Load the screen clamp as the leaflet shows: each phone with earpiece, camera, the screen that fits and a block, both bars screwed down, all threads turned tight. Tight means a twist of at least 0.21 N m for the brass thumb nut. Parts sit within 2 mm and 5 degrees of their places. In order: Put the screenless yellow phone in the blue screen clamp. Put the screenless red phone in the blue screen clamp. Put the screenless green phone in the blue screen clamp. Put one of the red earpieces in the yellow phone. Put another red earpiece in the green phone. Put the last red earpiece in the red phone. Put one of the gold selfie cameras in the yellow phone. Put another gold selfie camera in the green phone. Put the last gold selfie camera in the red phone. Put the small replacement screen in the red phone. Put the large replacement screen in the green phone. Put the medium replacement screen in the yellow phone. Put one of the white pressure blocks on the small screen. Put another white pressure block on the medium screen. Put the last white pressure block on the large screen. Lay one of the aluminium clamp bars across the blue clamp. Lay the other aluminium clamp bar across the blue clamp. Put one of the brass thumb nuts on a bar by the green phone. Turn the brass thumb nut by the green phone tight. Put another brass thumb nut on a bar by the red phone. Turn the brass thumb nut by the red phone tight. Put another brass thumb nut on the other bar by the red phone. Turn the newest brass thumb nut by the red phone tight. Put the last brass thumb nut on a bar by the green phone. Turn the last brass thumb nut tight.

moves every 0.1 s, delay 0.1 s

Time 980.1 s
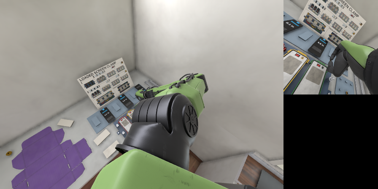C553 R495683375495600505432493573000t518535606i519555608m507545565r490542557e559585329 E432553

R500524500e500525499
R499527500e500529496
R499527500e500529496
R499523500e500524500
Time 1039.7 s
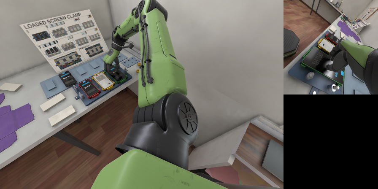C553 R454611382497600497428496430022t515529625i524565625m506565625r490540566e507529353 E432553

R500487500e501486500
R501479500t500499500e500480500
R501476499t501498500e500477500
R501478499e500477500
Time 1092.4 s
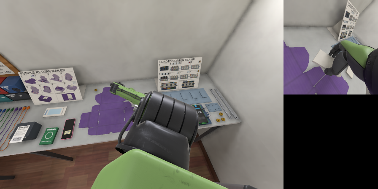C553 R476681381500600500581500559050t515514624i524579625m506579625r489543556e513616321 E432553

B447503430
B444504426
B443504424
B444504425
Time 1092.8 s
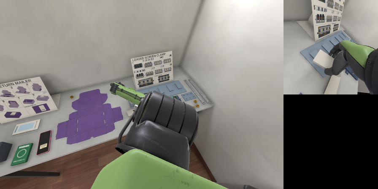C553 R475681381500600500581500558050t515514624i524579625m506579625r489543556e511616321 E432553

B447504431
B453503438
B462502451
B472501464
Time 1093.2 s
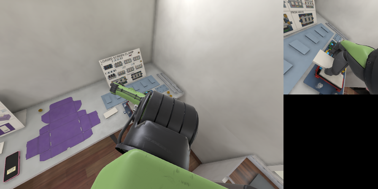C553 R475681382500600500581500558050t515514624i524579625m506579625r489543556e510616321 E432553

R497499500 B484501478
R496500500
hold
hold
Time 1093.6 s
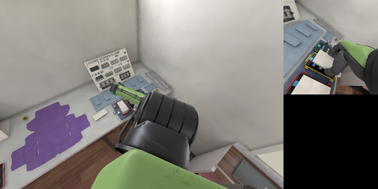C553 R474680382500600500581500558050t515514624i524579625m506579625r489543556e510616322 E432553

R500499500
hold
hold
hold
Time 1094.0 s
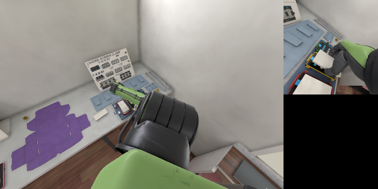C553 R475680381500600500581500558050t515514624i524579625m506579625r489543556e511616321 E432553

hold
hold
hold
R506507501500499500500
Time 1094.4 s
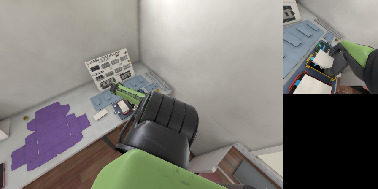C553 R475681381500600500581500558050t515514624i524579625m506579625r489543556e512616321 E432553

R510514502500498500500
R508512501
hold
R500500500
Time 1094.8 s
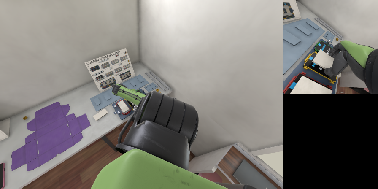C553 R478684382500600500580500560050t515514624i524579625m506579625r489543556e512616321 E432553

hold
hold
R500502500
R500508500e500509500
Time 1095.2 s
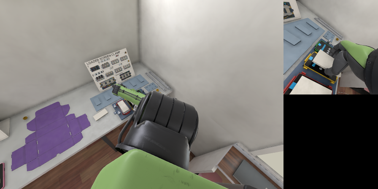C553 R478685382500600500580500560050t515514624i524579625m506579625r489543556e513616321 E432553

R499516500e500518500
R499521499e500523500
R499519500e500520500
R500513500e500514500
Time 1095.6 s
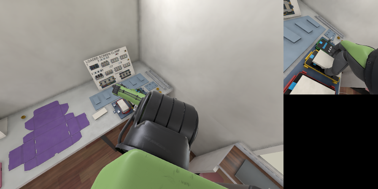C553 R478685382500600500580500560050t515514624i524579625m506579625r489543556e512616321 E432553

hold
hold
hold
hold
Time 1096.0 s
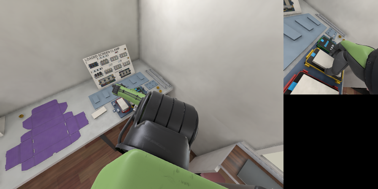C553 R478684382500600500580500560050t515514624i524579625m506579625r489543556e512616321 E432553

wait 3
R499499499
hold
hold
R499500500
Rt502512499m499493498
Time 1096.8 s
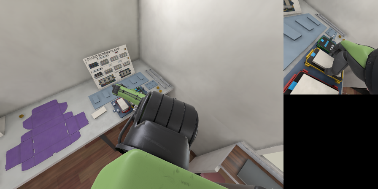C553 R477684382500600500580500560050t515514624i524579625m506579625r489543556e512616321 E432553

hold
hold
Rt500507500i500497500m500497500
Rt499500500i500501500m500501500
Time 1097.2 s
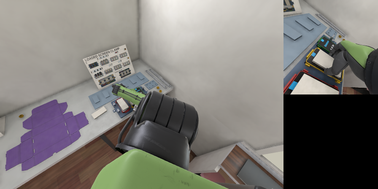C553 R477685382500600500580500560050t516514624i524578625m506578625r489543556e512616321 E432553

Rt499499500i500502500m500502500
Rt500498500i500503500m500503500
Rt500497500i500504500m500504500
Rt500495500i500505500m500505500r500499502
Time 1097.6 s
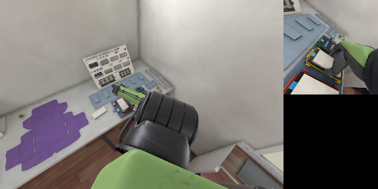C553 R477685382500600500580500560055t516512625i524581625m506581625r489543556e512616321 E432553

Rr501498506
Rt499498500r501497507
Rr500499506
Rr500500504
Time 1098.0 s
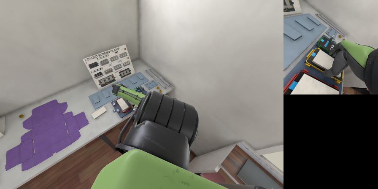C553 R477685382500600500580500560063t515507625i524586625m506585625r490540562e512616321 E432553

hold
Rr500500502
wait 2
R500498500
R500491500e500491500
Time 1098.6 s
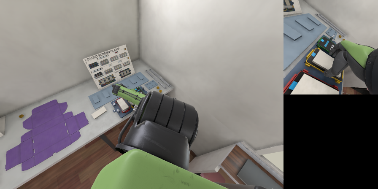C553 R477685382500600500580500560063t515507625i524586625m506585625r490540566e512616321 E432553

R500482500e500482500
R500476500e500477500
R501477499e501478500
R501482499e500480499
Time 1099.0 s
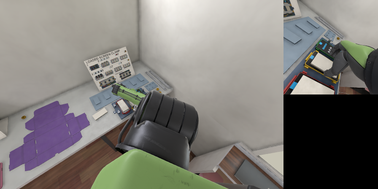C553 R477684382500600500580500560063t515507625i524586625m506585625r490540566e512617321 E432553

R500490500e500487499
hold
hold
hold
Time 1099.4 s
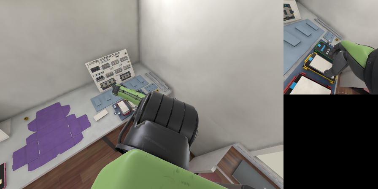C553 R477685382500600500580500560063t515507625i524586625m506585625r490540566e512616321 E432553

hold
R493499499499495501500m500501500
R485498498498491502500
R478498496497486502500
R474498495496483502500
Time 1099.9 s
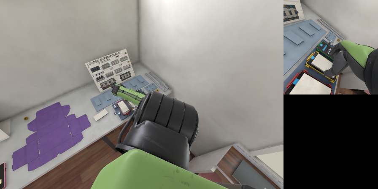C553 R475684382499600498576502565063t515507625i524586625m506586625r490540566e512616321 E432553

R473498495496481502500
R472497495497481502500
R473498494497481502500
R473499493497482502500
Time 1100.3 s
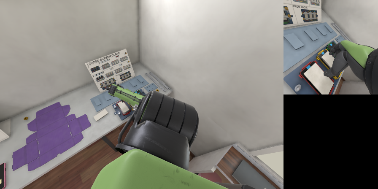C553 R464683380497600492557508582063t515507625i524586625m506586625r490540566e510617319 E432553

R473499492498482502500
R473498491499481502500
R474499490499481502500
R474500489499481502500
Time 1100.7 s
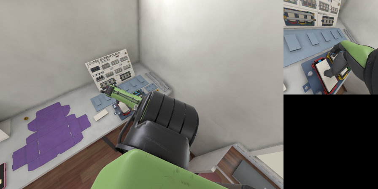C553 R453683376497599488534512593063t515507625i524586625m506586625r490540566e508618318 E432553

R474500489500481502500
R474500488500481502500
R474500486500481501500
R474500486501481501500
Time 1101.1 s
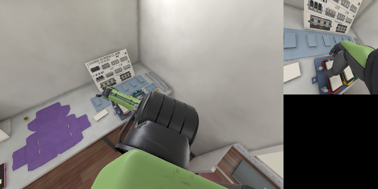C553 R443683372498599487507513599063t515507625i524586625m506586625r490540566e505620315 E432553

R474501485501481501500
R474501484502481502500
R474500484502481502500
R474500483503481501500
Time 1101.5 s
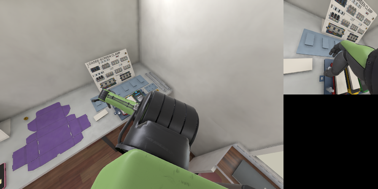C553 R432683366500599488479512597063t515507625i524586625m506586625r490540566e502622311 E432553

R474500483503481501500
R474501481503482502500
R474500481504482502500
R475499481504482502500
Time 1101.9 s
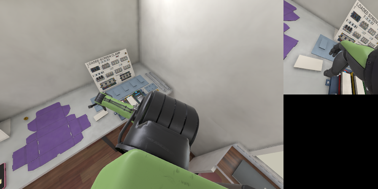C553 R422683359501600493454507589063t515507625i524586625m506586625r490540566e498623307 E432553

R479499484504485501500
R483499487503488501500
R488499491502492501500
R493500495502495501500
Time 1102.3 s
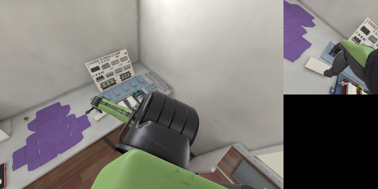C553 R413682353501600499436502577063t515507625i524586625m506586625r490540566e495625303 E432553

R497500497
hold
hold
hold
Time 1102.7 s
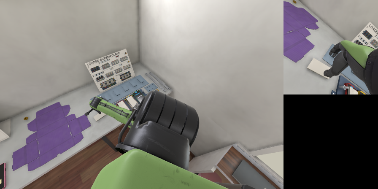C553 R411682352500600500432500574063t515507625i524586625m506586625r490540566e494625302 E432553

R501497499
R502494498500501500500
R502494498
hold
hold
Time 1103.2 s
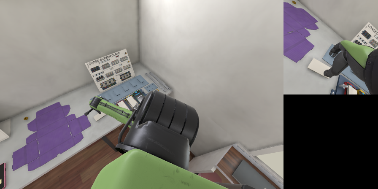C553 R412681351500600500433500574063t515507625i524586625m506586625r490540566e495625302 E432553

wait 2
R500500500
R500504500e500504500
R500512500e500511500
R500520500e499518500
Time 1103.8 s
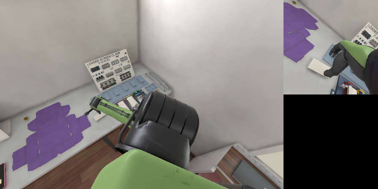C553 R412681351500600500433500574063t515507625i524586625m506586625r490540566e495625302 E432553

R500526500e499521500
R499527500e499522499
R500524499e499522500
R500522499e500522500
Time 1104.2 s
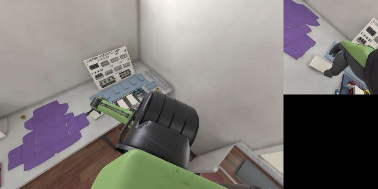C553 R412682351500600500433500574063t515507625i524586625m506586625r490540566e495625302 E432553

R500521499e500522500
R500521500e500522500
R500519500e500522500
R500515500e501521501
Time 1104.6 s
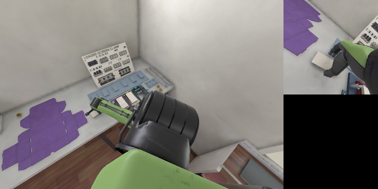C553 R412682351500600500433500574063t515507625i524586625m506586625r490540566e495625302 E432553

hold
hold
hold
hold
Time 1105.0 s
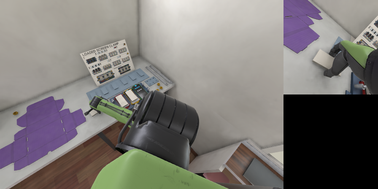C553 R412680351500600500433500574064t515507625i524586625m506586625r490540566e495625302 E432553

hold
Rt500503500i500496500m500496500
Rt500510500i500495500m500490500
Ri500495500m500495500
Rt500504500i500495500
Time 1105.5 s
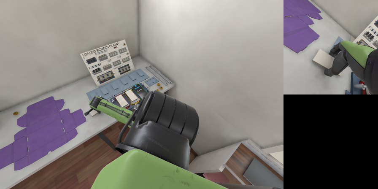C553 R412681351500600500433500574053t515513625i524582625m506580625r490540566e495625302 E432553

Rt500499500i500499500m500499500
Rt500504500i499498500m500496500r500500499
Rt501510499i499496500m500495499r500500497
Rt501512498i499495499m500495499
Rr500500497
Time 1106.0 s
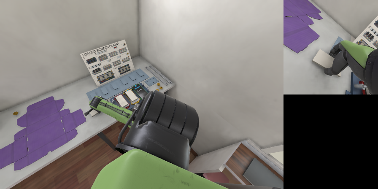C553 R412681351500600500433500574050t515514625i523580626m506579625r490540564e495625302 E432553

Rt500512499i500494500m500493499r500500497
hold
Rr500500497
hold
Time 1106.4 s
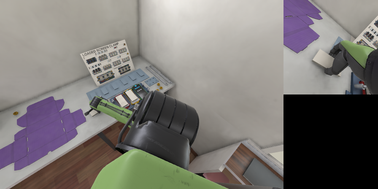C553 R412681351500600500433500574050t515514625i524579626m506579625r490540561e495625302 E432553

Rt500512498i500494499r500501497
R500495500e500495500
R500487500e500487500
R500478500r500501498e500480500
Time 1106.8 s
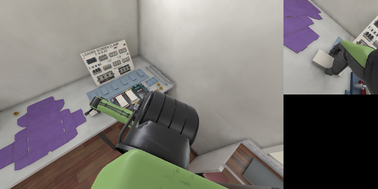C553 R412680351500600500433500574050t515514624i524579625m506579625r490541558e495626302 E432553

R500476499e500477500
R500478499e499477500
R500485500e499483500
Re499492500
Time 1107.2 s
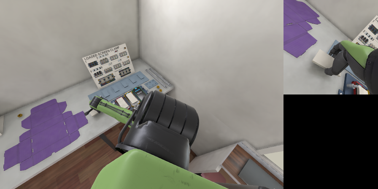C553 R412680351500600500433500574050t515514624i524579625m506579625r490542556e495626302 E432553

hold
hold
hold
R506489506499505500500
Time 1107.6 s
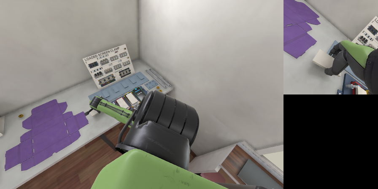C553 R412681351500600500433500574050t515514624i524579625m506579625r490542556e495625302 E432553

R512479513499510500500
R520472518499514500500
R525473518498517500500
R529478516497519500500
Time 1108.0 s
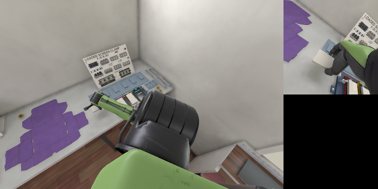C553 R417672357500600499445501583050t515514624i524579625m506579625r490542556e498624305 E432553

R529485512497519499500
R530493509497519498500
R530497508497519499500
R531500507497519499500
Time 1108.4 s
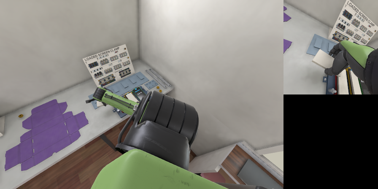C553 R429667361499600494469505595050t515514624i524579625m506579625r490542556e505622311 E432553

R532501506498519499500t502512499r500501500
R531500505498519498500
R530498505499519498500
R530497504500520499500
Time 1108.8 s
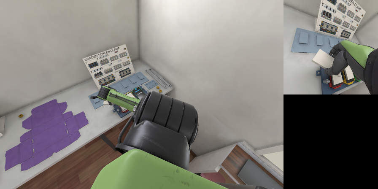C553 R442667363499600492497508600050t516514624i524579625m506579625r490543556e512621314 E432553

R530496504501520499500
R530495503501519498500
R529494503502519498500
R530495502503519498500
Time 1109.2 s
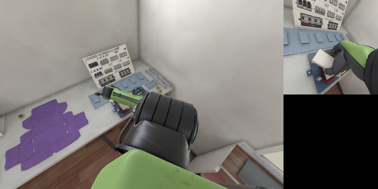C553 R454666365498600494524507597050t516514625i524579625m506579625r490543556e518619316 E432553

R529495502503518498500
R525496501503515498500t500513498
R519496501503512499500
R512497500502508499500
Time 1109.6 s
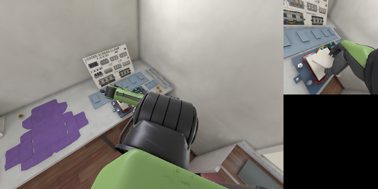C553 R465664366499600498547502588049t516514624i524579625m506579625r490543556e523617318 E432553

R507498500501505499500
R504499500
hold
hold
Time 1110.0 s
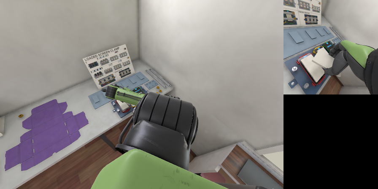C553 R468664366500600500552500585049t515514624i524579625m506579625r490543556e525616319 E432553

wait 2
Rt500512499 B502500495
B506500482
B512500463
B517499444
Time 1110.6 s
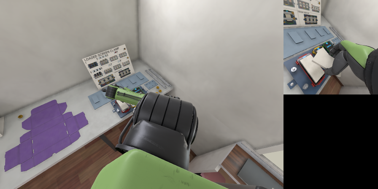C553 R468663366500600500552500585050t515514624i524579625m506579625r490543556e525616319 E432553

R500501501 B520499432
R501501500500501500500 B520498429
R501500500 B518499436
B513499450
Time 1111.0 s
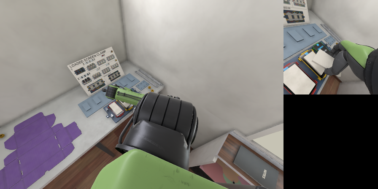C553 R469664366500600500553500585050t515514624i524579625m506579625r490543556e525616318 E432553

B507499472
R500499499 B509499485
B521499485
B537498471
